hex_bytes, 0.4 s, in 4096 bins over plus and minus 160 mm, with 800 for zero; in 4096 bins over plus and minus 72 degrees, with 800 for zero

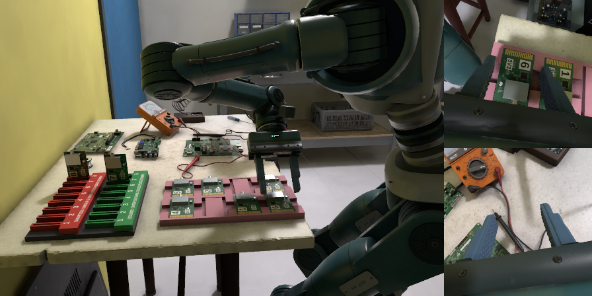R -22 274 1257, -56 72 41, 61 2 80, 58. L 113 346 730, 5 71 -71, -100 0 -8, 59. Base. Camera 1116, -1 33 94, 100 2 0

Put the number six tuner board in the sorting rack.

80080080080080080079275580D8B27F580380A771800800800
